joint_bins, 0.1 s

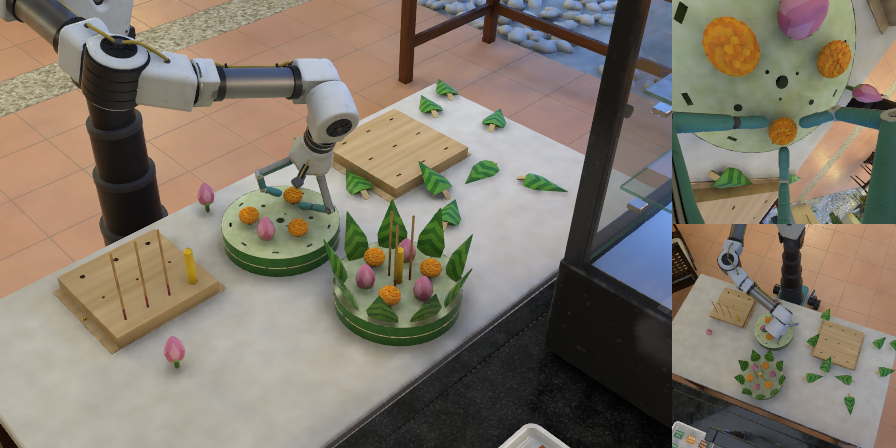R joints 75 -1 -99 70 103 -87 -110, 453 126 45, -44 -2 -90, -90 1 44, 46, tips 0 -30 168, 25 14 167, -25 14 167. Torso joints 456. Base. Camera 1524 -712 1056, -58 52 -62, 67 74 -1

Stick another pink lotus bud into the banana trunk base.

130 140 129 152 124 131 122 67 128 128 128 128 128 128 128 128 128 128 128 128 128
